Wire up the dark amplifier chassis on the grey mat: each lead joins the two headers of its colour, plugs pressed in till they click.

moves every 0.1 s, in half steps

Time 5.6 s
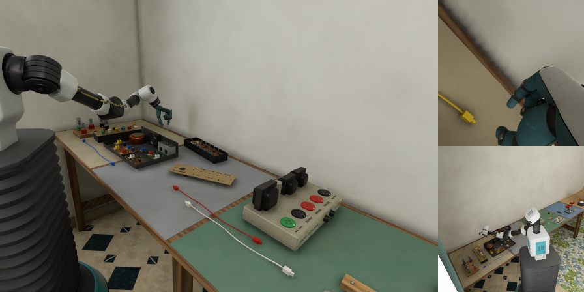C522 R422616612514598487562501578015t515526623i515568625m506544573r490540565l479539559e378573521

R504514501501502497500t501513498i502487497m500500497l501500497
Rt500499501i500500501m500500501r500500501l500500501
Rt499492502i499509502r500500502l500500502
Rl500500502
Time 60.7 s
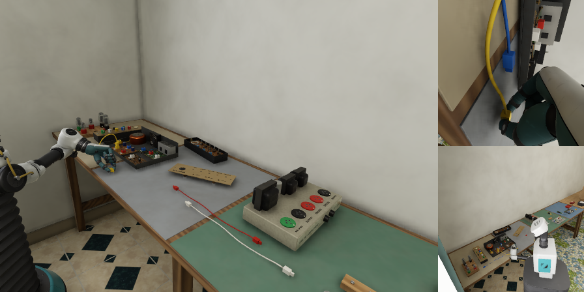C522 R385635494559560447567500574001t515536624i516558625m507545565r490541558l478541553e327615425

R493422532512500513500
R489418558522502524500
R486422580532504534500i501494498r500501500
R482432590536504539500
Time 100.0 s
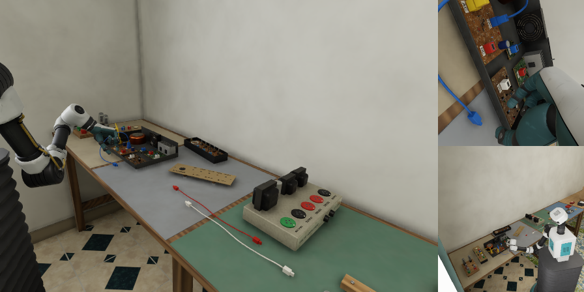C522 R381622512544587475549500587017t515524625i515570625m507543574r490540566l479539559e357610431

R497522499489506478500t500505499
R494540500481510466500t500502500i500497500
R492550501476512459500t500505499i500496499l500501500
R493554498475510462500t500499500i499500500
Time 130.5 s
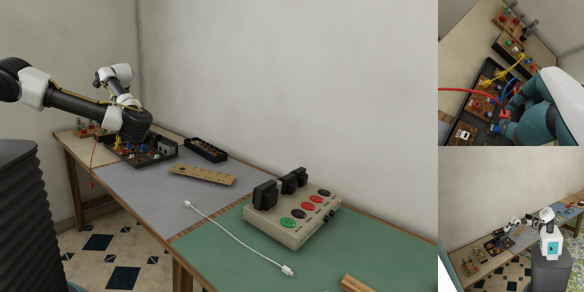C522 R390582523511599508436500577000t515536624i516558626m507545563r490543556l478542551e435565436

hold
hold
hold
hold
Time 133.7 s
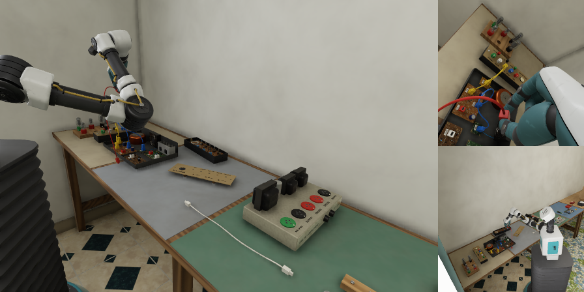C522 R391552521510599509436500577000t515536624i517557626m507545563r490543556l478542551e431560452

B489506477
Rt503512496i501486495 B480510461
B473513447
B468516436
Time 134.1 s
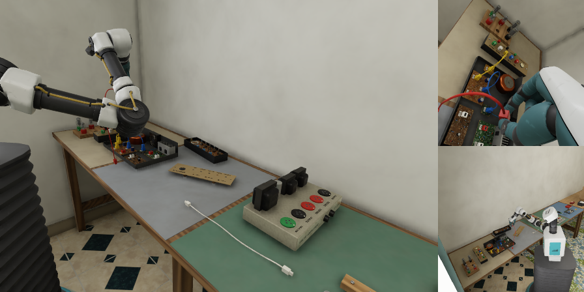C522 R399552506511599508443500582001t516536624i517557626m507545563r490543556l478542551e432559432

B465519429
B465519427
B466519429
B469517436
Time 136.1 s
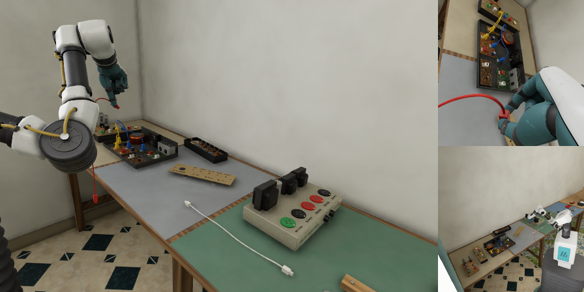C522 R415552449513599503474500597001t516536624i517557626m507545563r490543556l478542551e422560370

R540494513497516518500
R568496522496526528500
R584496526496532535500
R593498527496536539500
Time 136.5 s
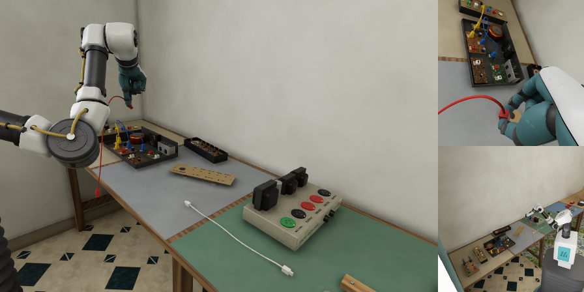C522 R428551454493600500492499600001t516536624i517557626m507545563r490543556l478542551e421561376

R594496525498538540500
R592498525502538539500
R593496523506538538500
R586498521507536536500
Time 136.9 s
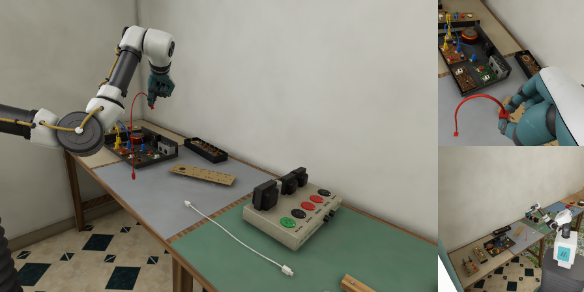C522 R446551459466594506518500598001t516536624i517557626m507545563r490543556l478542551e420558385

R577498517508532531500
R561498514508526525500
R547496508507520517500
R525496505505512509500
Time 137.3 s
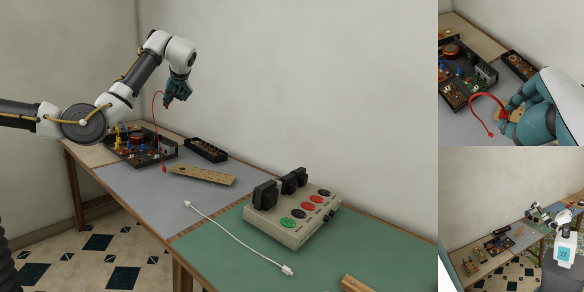C522 R458552463453587517533500594001t516536624i517557626m507545563r490543556l478542551e420554390

hold
hold
hold
R497496499
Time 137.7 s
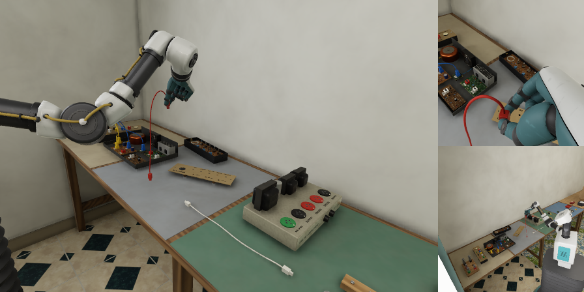C522 R458552463453587517534500594001t516536624i517557626m507545563r490543556l478542551e420554390

hold
Rt501512496
hold
hold
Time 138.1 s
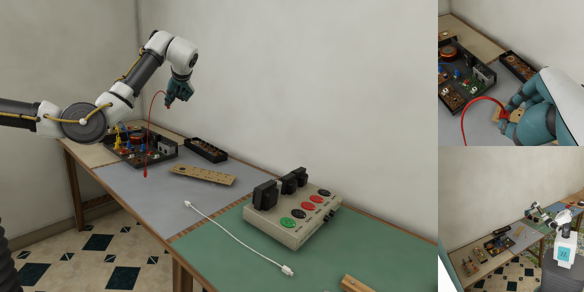C522 R458552463453587517534500594001t516536624i517557626m507545563r490543556l478542551e420553390

hold
hold
hold
hold
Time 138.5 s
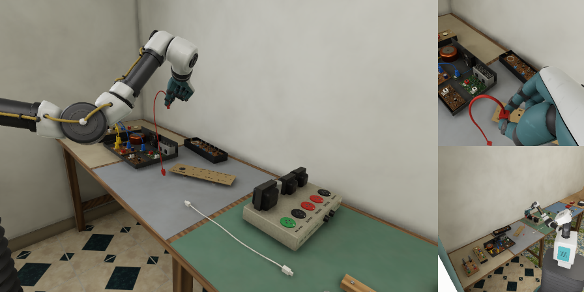C522 R458552463453587517534500594001t516536624i517557626m507545563r490543556l478542551e420553390

hold
hold
hold
hold
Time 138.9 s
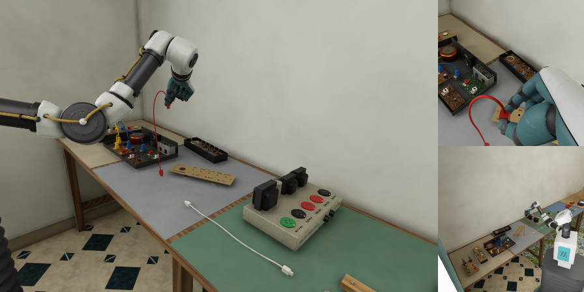C522 R458552463453587517534500594001t516536624i517557626m507545563r490543556l478542551e420553390

hold
hold
hold
hold
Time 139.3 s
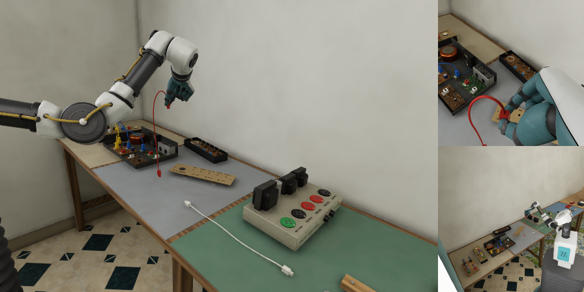C522 R458552463453587517534500594001t516536624i517557626m507545563r490543556l478542551e420553390

hold
hold
hold
hold
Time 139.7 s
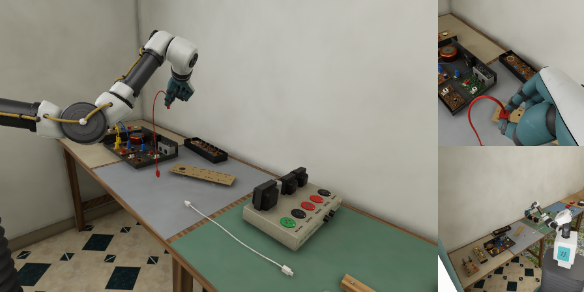C522 R458552463453587517534500594001t516536624i517557626m507545563r490543556l478542551e420553390

hold
hold
hold
hold
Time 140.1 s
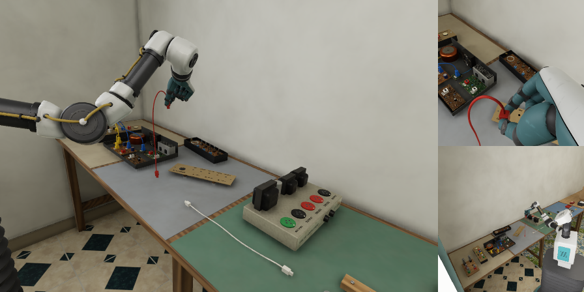C522 R458552463453587517534500594001t516536624i517557626m507545563r490543556l478542551e420553390

hold
hold
hold
hold
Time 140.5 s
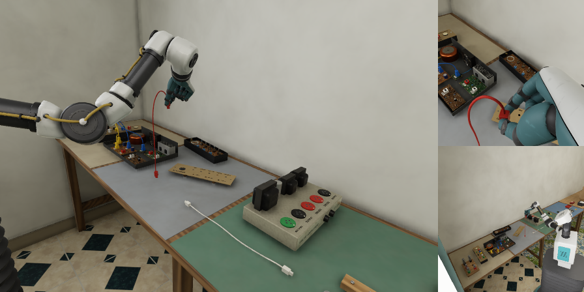C522 R458552463453587517534500594001t516536624i517557626m507545563r490543556l478542551e420553390

hold
hold
hold
hold
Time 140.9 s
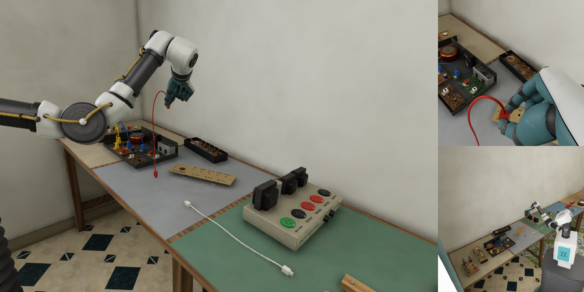C522 R458552463453587517534500594001t516536624i517557626m507545563r490543556l478542551e420553390

hold
hold
R488512502
R477530507501500502500
R466552511501500504500
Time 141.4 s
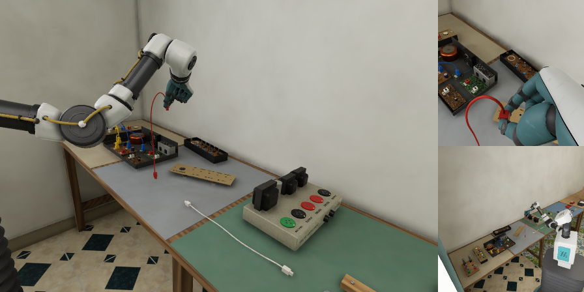C522 R456554464453586517534500594001t516536624i517557626m507545563r490543556l478542551e420556389

R459562517502500506500
R448564529501502504500
R438558543501506504500
R426552557501508504500
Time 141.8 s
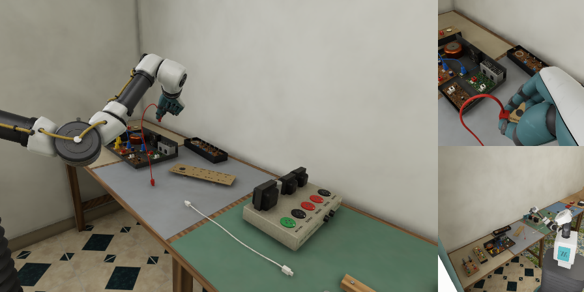C522 R447567469451585519536500593001t516536624i517557626m507545563r490543556l478542551e417566384

R422546565502510506500
R421544569503510503500
R423544569503510503500
R421544567503512503500
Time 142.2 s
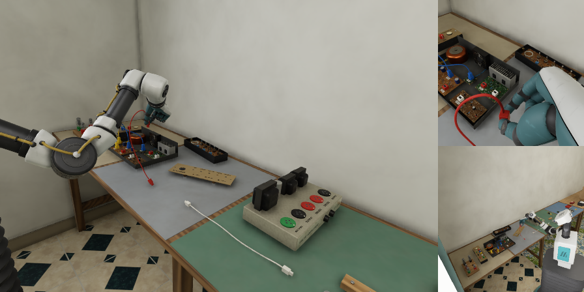C522 R432577482449583523542500591001t516536624i517557626m507545563r490543556l478542551e409577390

R421544567501512504500
R421544567501512504500
R423546569503510503500
R429552567503512501500
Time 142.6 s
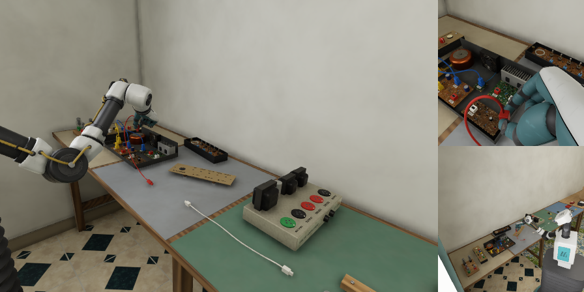C522 R417586496449581528549500587001t516536624i517557626m507545563r490543556l478542551e394588401

R435560567501514502500
R439566566501516502500
R442570567501518502500i502485494
R442570567502518499500
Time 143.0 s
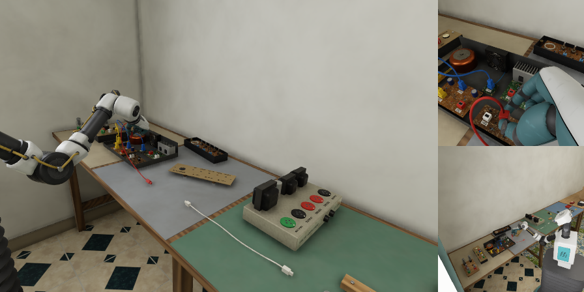C522 R405599509451580534557501582001t516536624i517557626m507545563r490543556l478542551e377594410

R443568566502516499500
R444566568502516499500
R447562570500518500500
R452552572500518500500
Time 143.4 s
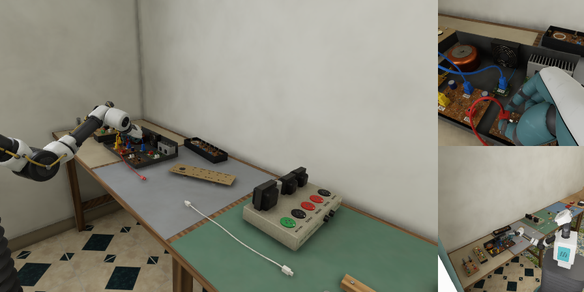C522 R395613523455580539566500575001t516535624i516557625m507545563r490543556l478542551e362595418

R457542570500516500500
R465532562500514500500
R473522546500510500500
R485508526
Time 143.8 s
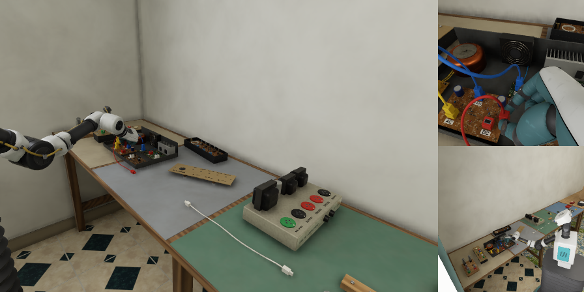C522 R388621535458580543573501569001t516535624i516557625m507545563r490543556l478542551e355589425

R494500508
R497496499500502500500
hold
hold
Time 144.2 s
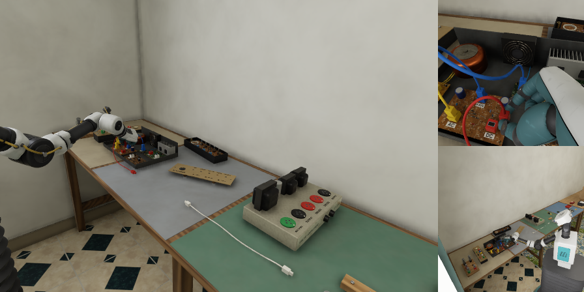C522 R387621537459580544573501568001t516535624i516557625m507545563r490543556l478542551e354588426

hold
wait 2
R499496498
R501496496
hold
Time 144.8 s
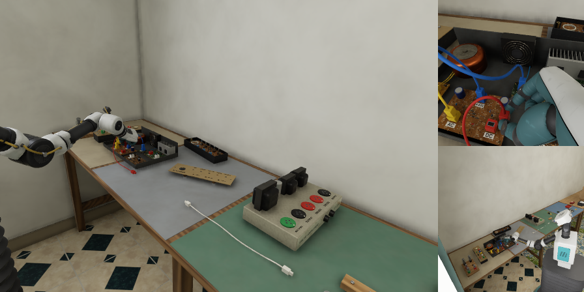C522 R388621536459580544573501568001t516535624i516557625m507545563r490543556l478542551e355589426

hold
hold
R505486482502496499500
R514474458502492499500
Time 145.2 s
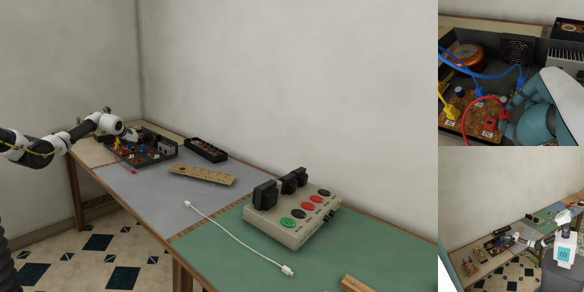C522 R388620534458580543572501569001t516535624i516557625m507545563r490543556l478542551e355589425

R525458433501488497500
R531448419501486497500
R536438415499486498500
R539432418500486500500
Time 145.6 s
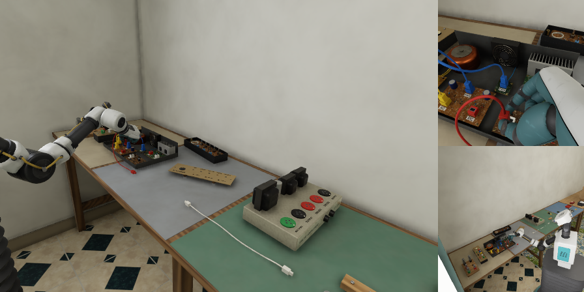C522 R395610519456580540567499575001t516535624i516557625m507545563r490543556l478542551e360597416

R540426422500486500500
R541426424499488498500
R540426422497488499500
R542426421498488501500t500512496
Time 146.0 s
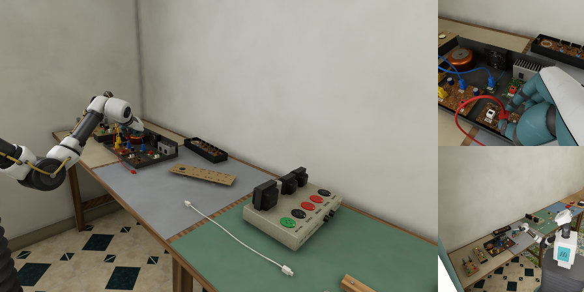C522 R402598506454581537561499579001t516535624i516557625m507545563r490543556l478542551e374598407

R543428423498488501500
R547428422497490499500
R549430423497490499500
R552434427499490498500
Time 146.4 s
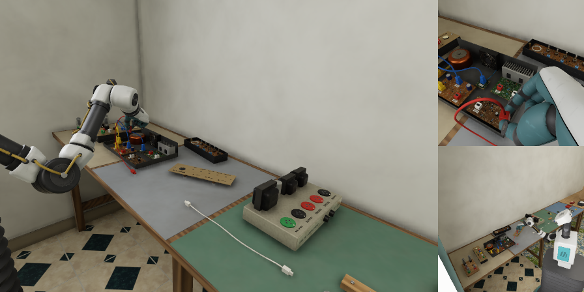C522 R413584489452582532555500584001t515535624i516557625m507545563r490543556l478542551e392593396

R556436425499490498500
R556436425499492496500
R556434425497492497500
R555436428497492497500
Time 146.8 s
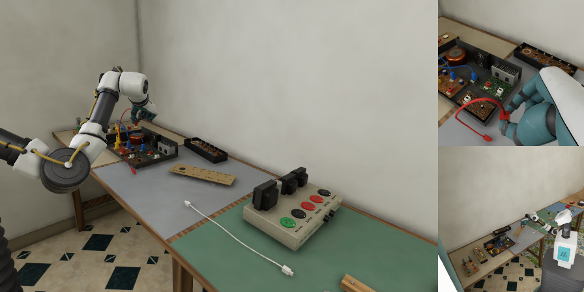C522 R425572475452583528550500587001t515535624i516557625m507545563r490543556l478542551e410580379

R550440434499492498500
R544448440499494498500
R533458454499494498500t503512496
R519470469
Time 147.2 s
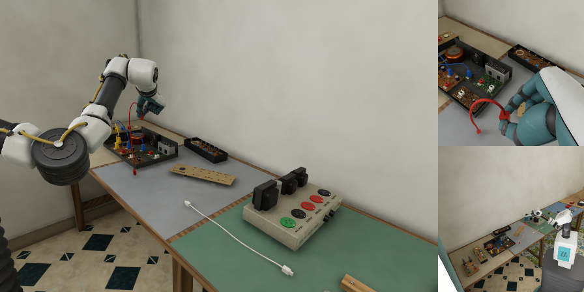C522 R434563464452584525546499589001t515535624i516557625m507545563r490543556l478542551e420564364

R503488491
R488508508
R469528529
R453542542501502502500
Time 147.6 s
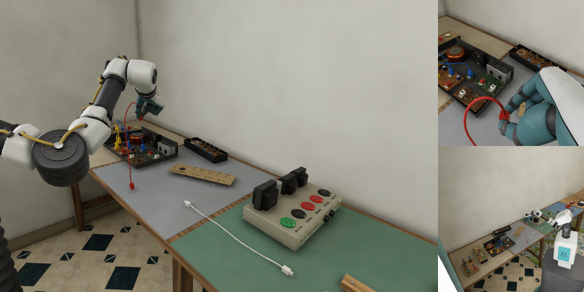C522 R431566466452584525546499589001t516535624i516556625m507545563r490543556l478542551e420565365

R440550555
R433552561501504502500
R432550564501506502500
R432552564501508504500
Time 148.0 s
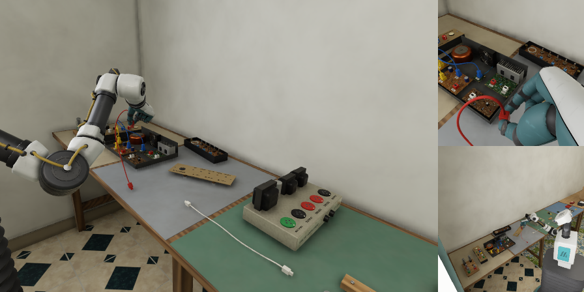C522 R419577478451583527549500587001t516535624i516556625m507545563r490543556l478542551e409582379

R432552564503506503500
R432552564503506501500
R434552563503506501500
R437552564501508502500
